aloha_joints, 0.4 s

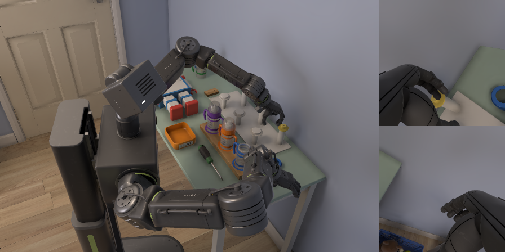R joints 125 30 -126 116 69 -58 93, 520 -85 203, 0 0 -100, 100 0 0, 80, tips 13 -7 104, 18 86 105, 3 86 105, -11 86 102, -24 85 87. L joints 114 53 -123 99 73 -50 54, 594 275 176, -2 0 -100, -100 -1 2, 41, tips 13 -13 104, 20 -66 105, 5 -66 105, -8 -34 55, -18 -33 49. Torso joints 646. Base. Camera 150 -780 1147, 8 74 -67, 100 -10 0
[1.996, 0.933, -2.152, 1.720, 1.273, -0.873, 0.940, 0.51, 0.013, -0.013, 0.104, 0.020, -0.066, 0.105, 0.005, -0.066, 0.105, -0.008, -0.034, 0.055, -0.018, -0.033, 0.049, 2.175, 0.517, -2.197, 2.021, 1.209, -1.018, 1.625, 0.99, 0.013, -0.007, 0.104, 0.018, 0.086, 0.105, 0.003, 0.086, 0.105, -0.011, 0.086, 0.102, -0.024, 0.085, 0.087, 0.646, 0.000, 0.000, 0.000]

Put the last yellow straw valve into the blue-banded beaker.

[1.744, 0.833, -1.969, 1.176, 1.794, -0.720, -0.020, 0.55, 0.013, -0.010, 0.104, 0.020, -0.067, 0.106, 0.005, -0.067, 0.105, -0.008, -0.034, 0.055, -0.018, -0.033, 0.051, 2.176, 0.517, -2.197, 2.022, 1.211, -1.018, 1.624, 1.00, 0.013, -0.008, 0.104, 0.018, 0.086, 0.105, 0.003, 0.086, 0.105, -0.011, 0.086, 0.102, -0.024, 0.085, 0.088, 0.646, 0.000, 0.000, 0.000]
